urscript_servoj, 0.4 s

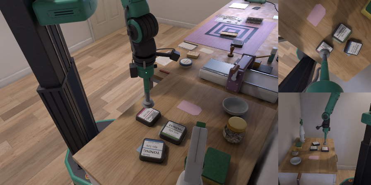R joints 52 43 26 90 0 21 -52, 313 -327 69, 0 0 -100, 0 -100 0, 40. Torso joints 904. Camera 281 -816 532, 1 77 -64, 99 -8 -8
servoj([0.9126, 0.7448, 0.4597, 1.5688, -0.0019, 0.3679, -0.9126])
rq_move(0)
set_torso([0.904])

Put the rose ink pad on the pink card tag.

servoj([0.9114, 0.8108, 0.4710, 1.5250, -0.0022, 0.3352, -0.9110])
rq_move(255)
